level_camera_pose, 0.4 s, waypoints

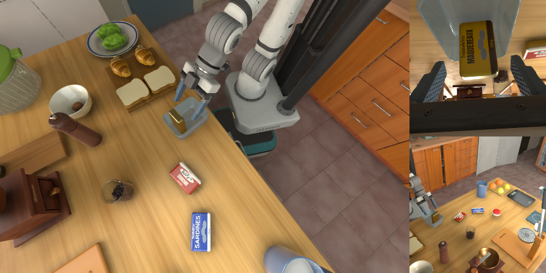R -65 446 280, -48 78 -41, 65 0 -76, 80. Camera 551, -1 93 37, 100 1 0
R484611320452578459565500424080

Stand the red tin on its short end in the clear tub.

R482598311472585454526461412088
